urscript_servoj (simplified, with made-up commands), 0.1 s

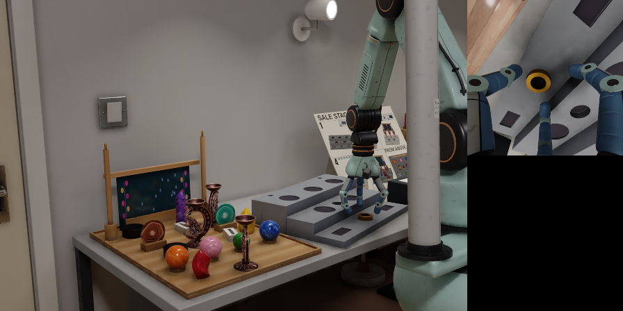R joints 18 26 125 2 25 -39, 370 -127 60, -1 0 -100, 95 32 -1, 71, tips 0 -43 147, 38 22 147, -38 22 147. Torso joints 319. Base. Camera -582 952 469, 81 -55 -18, -56 -83 -2
servoj([0.3204, 0.4619, 2.1848, 0.0387, 0.4305, -0.6780])
rq_move(127)
set_thumb([0.000, -0.043, 0.147])
set_index([0.038, 0.022, 0.147])
set_middle([-0.038, 0.022, 0.147])
set_torso([0.319])
set_base([0.000, 0.000, 0.0000])

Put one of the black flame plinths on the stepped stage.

servoj([0.2189, 0.3970, 2.2120, 0.0215, 0.4668, -0.5694])
rq_move(125)
set_thumb([0.000, -0.044, 0.147])
